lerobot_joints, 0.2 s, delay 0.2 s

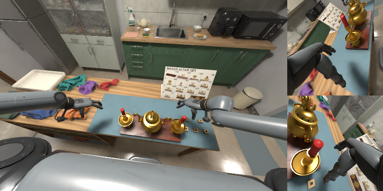R joints 56 94 -96 131 45 -17 29, 448 -231 208, -1 0 -100, 70 71 -1, 96, tips 17 -13 122, 29 102 125, 6 107 124, -13 40 67. L joints 49 115 -88 130 126 -16 -54, 377 372 214, 1 0 -100, -70 72 0, 96, tips 16 13 122, 29 -106 123, 6 -106 125, -13 -40 66. Torso joints 803. Base. Camera 124 8 770, 60 7 -80, 11 -99 0
{"right_j1.pos": 56.4, "right_j2.pos": 93.9, "right_j3.pos": -96.2, "right_j4.pos": 130.8, "right_j5.pos": 45.4, "right_j6.pos": -17.2, "right_j7.pos": 29.5, "right_grip.pos": 100, "right_thumb_x.pos": 16.7, "right_thumb_y.pos": -12.5, "right_thumb_z.pos": 121.6, "right_index_x.pos": 28.6, "right_index_y.pos": 101.8, "right_index_z.pos": 124.8, "right_middle_x.pos": 5.6, "right_middle_y.pos": 107.2, "right_middle_z.pos": 124.3, "right_ring_x.pos": -13.1, "right_ring_y.pos": 40.3, "right_ring_z.pos": 66.5, "left_j1.pos": 48.9, "left_j2.pos": 115.2, "left_j3.pos": -87.5, "left_j4.pos": 130.0, "left_j5.pos": 125.6, "left_j6.pos": -16.2, "left_j7.pos": -53.9, "left_grip.pos": 100, "left_thumb_x.pos": 16.4, "left_thumb_y.pos": 13.3, "left_thumb_z.pos": 121.7, "left_index_x.pos": 29.0, "left_index_y.pos": -105.9, "left_index_z.pos": 123.4, "left_middle_x.pos": 5.6, "left_middle_y.pos": -106.4, "left_middle_z.pos": 124.9, "left_ring_x.pos": -13.1, "left_ring_y.pos": -40.1, "left_ring_z.pos": 66.3, "t1.pos": 802.9, "forward.pos": 0.0, "left.pos": 0.0, "turn_left.pos": 0.0}

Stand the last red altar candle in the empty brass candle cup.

{"done": true}
